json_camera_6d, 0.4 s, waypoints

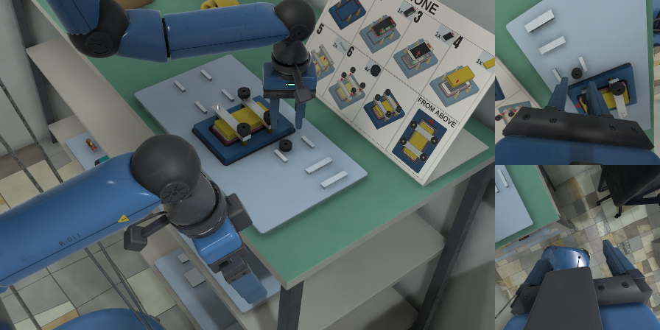R -11 130 848, 34 56 75, 37 65 -66, 94. L 75 -87 1223, -1 70 72, -100 0 -2, 36. Base. Camera 1723, 1 -70 -72
{"right": {"position": [-0.011, 0.130, 0.848], "rotation": [0.863, -0.504, -0.018, 0.369, 0.655, -0.660], "gripper": 0.094}, "left": {"position": [0.075, -0.087, 1.223], "rotation": [0.015, 0.718, -0.696, -1.000, 0.004, -0.017], "gripper": 0.036}, "base": [0.000, 0.000, 0.000]}

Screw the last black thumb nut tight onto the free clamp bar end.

{"right": {"position": [-0.011, 0.130, 0.848], "rotation": [0.863, -0.504, -0.018, 0.369, 0.655, -0.660], "gripper": 0.094}, "left": {"position": [0.077, -0.046, 1.263], "rotation": [0.094, 0.717, -0.691, -0.995, 0.059, -0.074], "gripper": 0.036}, "base": [0.000, 0.000, 0.000]}
